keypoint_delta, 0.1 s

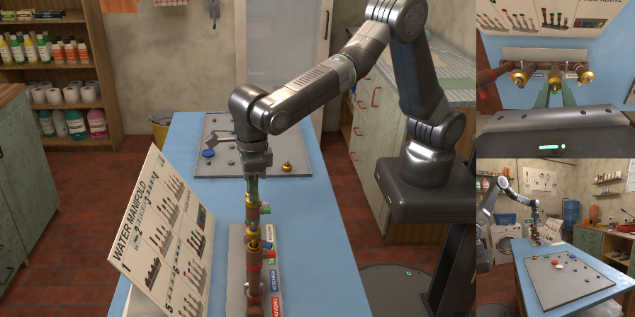R 18 579 790, 0 100 0, -10 0 99, 23. Base. Camera 791, -1 52 85, 100 3 0

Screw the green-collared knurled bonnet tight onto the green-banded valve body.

R500500500520500507482500494 B500500500
